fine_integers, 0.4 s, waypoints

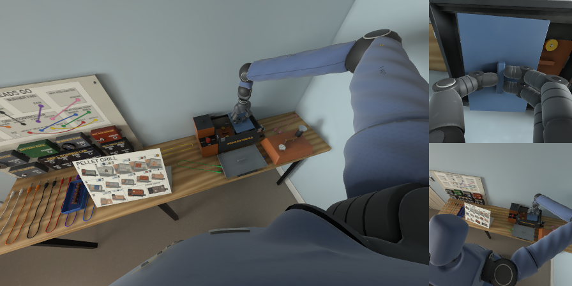R 822 -392 143, 12 -9 -99, -5 99 -10, 6, tips 0 -15 157, 15 13 159, -15 13 159. Base. Head -14 52. Camera 132 -27 851, 60 -15 -79, -25 -97 0
82156,-39174,14262,-878,30219,-1451,562,0,-1480,15727,1517,1338,15894,-1517,1326,15928,0,0,0,-2507,9010

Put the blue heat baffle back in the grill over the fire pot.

81672,-39050,11762,-890,30227,-1458,0,0,209,14592,1517,-136,15078,-1517,-259,15049,6,-3,1,-2510,9007
